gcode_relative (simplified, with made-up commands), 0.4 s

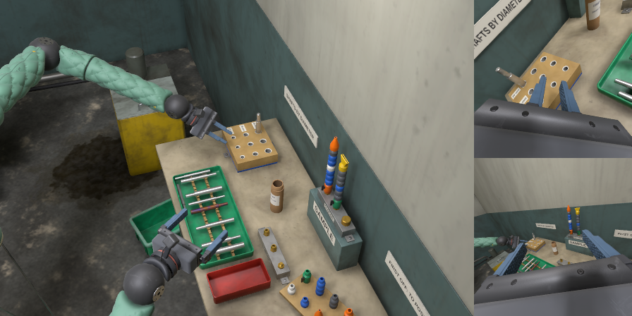R 768 -45 423, 57 82 -7, 82 -57 2, 110. L 809 606 104, 83 -23 -51, -53 -62 -58, 27. Base. Camera 861 -854 1459, -1 71 -71, 100 -1 -2

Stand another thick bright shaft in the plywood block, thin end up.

T1 G91 G1 X-0.4 Y-0.1 Z0.3
T2 G91 G1 X-34.2 Y-53.8 Z0.2 A22.2 B7.7 C-19.2 S27.3
